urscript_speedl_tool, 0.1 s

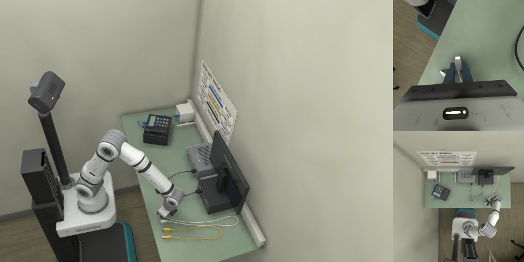R -26 1444 852, -22 96 15, 58 1 81, 16. Base. Camera 1458, 7 70 71, 100 -10 0

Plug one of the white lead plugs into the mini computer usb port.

speedl(in_tool([0.031, 0.012, -0.105, -0.12, 0.04, 0.33]), a=5)
rq_move(237)
set_base([0.000, 0.000, 0.00])
